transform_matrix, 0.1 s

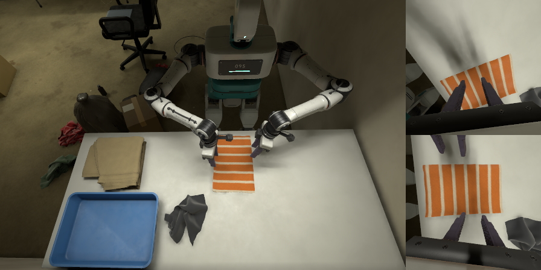R 528 -121 919, 8 11 -99, 98 -19 6, 48. L 482 72 921, 5 -22 -97, 97 -21 9, 48. Base. Camera 911 -115 1869, -48 -6 -88, -3 100 -5
right matrix: 0.187 0.979 0.081 0.528 0.975 -0.195 0.110 -0.121 0.124 0.058 -0.991 0.919; gripper: 0.048
left matrix: 0.222 0.974 0.047 0.482 0.953 -0.206 -0.222 0.072 -0.206 0.094 -0.974 0.921; gripper: 0.048
base: 0.000 0.000 0.000

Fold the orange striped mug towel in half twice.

right matrix: 0.080 0.996 0.032 0.515 0.990 -0.083 0.110 -0.117 0.113 0.023 -0.993 0.921
left matrix: 0.092 0.996 0.018 0.494 0.968 -0.085 -0.237 0.068 -0.235 0.040 -0.971 0.922
